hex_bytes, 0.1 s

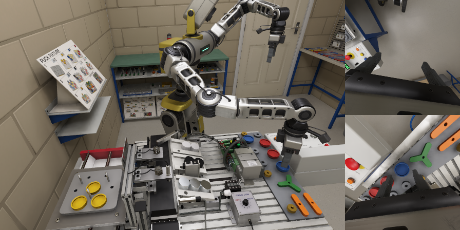R 394 540 536, 0 100 0, -42 0 -91, 54. L 526 323 1083, 0 100 0, 53 0 85, 110. Base. Camera 1485, -2 53 85, 100 4 0

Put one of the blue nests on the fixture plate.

7FB7FC83B800800800826800800800800800800000800800800
